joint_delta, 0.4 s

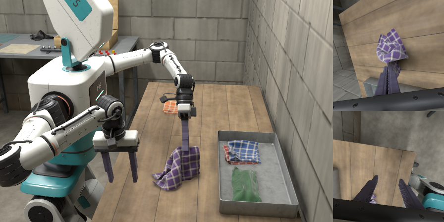R joints 106 87 -85 135 108 -95 -42, 302 -305 172, 7 14 -99, -100 -2 -7, 66. L joints 100 32 -102 101 106 -54 66, 475 -2 119, 8 -49 -87, -2 87 -49, 2. Torso joints 334. Base. Camera 571 -1337 876, -12 91 -41, 99 13 0

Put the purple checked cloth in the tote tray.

R500500500500500500500500 L467561479510503522429502 B500500500
